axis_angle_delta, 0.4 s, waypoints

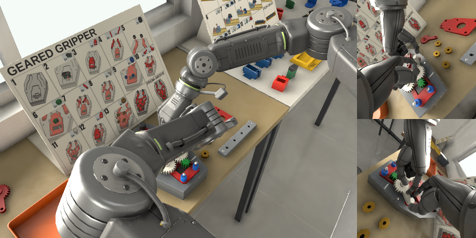R 525 -128 71, 0 0 -100, 20 98 0, 12, tips 12 22 104, 13 56 105, 5 37 62, -9 34 55, -18 33 50. L 462 -87 66, -15 4 -99, -95 28 15, 0, tips 27 -65 79, 24 -92 102, 4 -33 53, -8 -32 49, -19 -32 46. Base. Camera 200 315 701, 40 -57 -72, -81 -59 1

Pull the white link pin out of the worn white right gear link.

right position: 0.0 0.0 -0.9; gripper: 1.2; thumb: 0.0 0.1 0.0; index: 0.0 0.0 0.0; middle: 0.0 0.0 0.0; ring: 0.0 0.0 0.0; little: 0.0 0.0 0.0
left position: -0.1 0.1 -0.4; rotation: 0.50 0.86 0.05 1.3; thumb: 0.0 0.0 0.0; index: 0.0 0.4 0.1; middle: 0.0 0.0 0.0; ring: 0.0 0.0 0.0; little: 0.0 0.0 0.1
base: 0.0 0.0 0.0
